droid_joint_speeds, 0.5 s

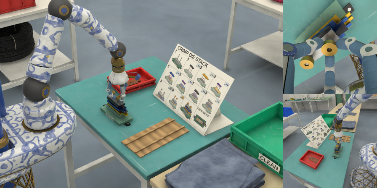R joints -22 25 -31 119 19 40 140, 451 -27 126, 1 0 -100, -95 -32 -1, 25, tips 0 -21 146, 16 11 146, -18 10 146. Torso joints 547. Base. Camera -522 -1467 1279, 51 66 -55, 80 -60 1

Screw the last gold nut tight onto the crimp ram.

[0.49, -0.07, 0.59, -0.01, -0.39, -0.05, -1.88, 0.79, 0.000, -0.006, 0.001, 0.006, 0.003, -0.001, -0.005, 0.002, 0.000, 0.002, 0.000, 0.000, 0.000]
